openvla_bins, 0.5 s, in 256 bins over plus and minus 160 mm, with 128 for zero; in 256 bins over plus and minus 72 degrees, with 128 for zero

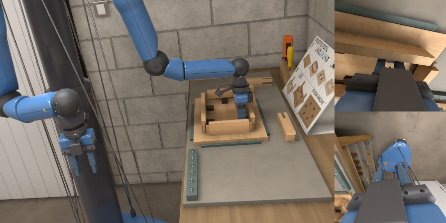R -244 173 1049, 14 89 44, -99 17 -3, 40. L 306 30 1432, 13 89 44, -9 45 -89, 27. Base. Camera 753, -13 -89 -44

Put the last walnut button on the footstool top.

128 128 128 128 128 128 108 131 128 128 128 128 128 1 128 128 128
